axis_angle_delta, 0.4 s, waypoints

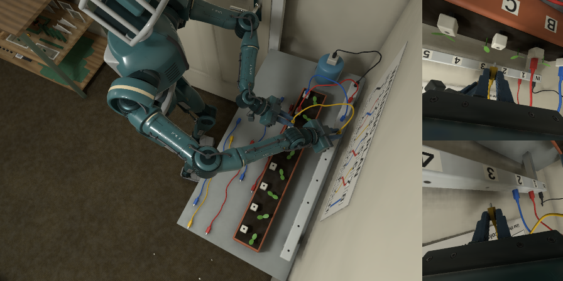R 734 -132 1009, 75 42 -50, -49 87 0, 14. L 571 -83 963, 86 -8 -50, 10 100 1, 14. Base. Camera 506 -619 2026, -20 35 -92, 97 21 -13

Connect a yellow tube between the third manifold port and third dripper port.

right position: -0.1 -0.1 -0.8; rotation: -0.63 0.64 0.44 0.1; gripper: 0.0
left position: 0.0 0.0 -0.9; rotation: 0.50 0.50 -0.71 0.1; gripper: 0.0
base: 0.0 0.0 0.0
